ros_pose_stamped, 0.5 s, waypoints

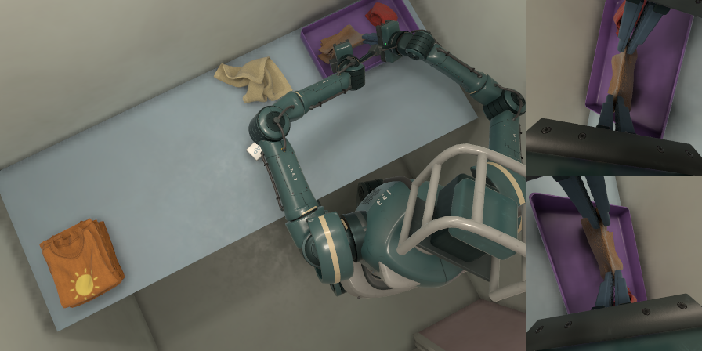R 618 -125 909, 59 35 -73, 74 15 66, 4. L 599 -31 909, 67 -17 -72, -74 -15 -65, 6. Base. Camera 129 351 2061, 13 -4 -99, -25 -97 0
right_pose: {position: {x: 0.6182, y: -0.1253, z: 0.9091}, orientation: {x: 0.559, y: 0.745, z: 0.337, w: 0.140}}
right_gripper: {position: 0.0045}
left_pose: {position: {x: 0.5989, y: -0.0307, z: 0.9087}, orientation: {x: -0.685, y: 0.627, z: -0.326, w: 0.177}}
left_gripper: {position: 0.0057}
base: {forward: 0.0000, left: 0.0000, turn_left: 0.000}

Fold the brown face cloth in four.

right_pose: {position: {x: 0.6125, y: -0.1266, z: 0.9057}, orientation: {x: 0.560, y: 0.747, z: 0.333, w: 0.136}}
right_gripper: {position: 0.0047}
left_pose: {position: {x: 0.5933, y: -0.0317, z: 0.9058}, orientation: {x: -0.688, y: 0.628, z: -0.321, w: 0.170}}
left_gripper: {position: 0.0048}
base: {forward: 0.0000, left: 0.0001, turn_left: 0.000}
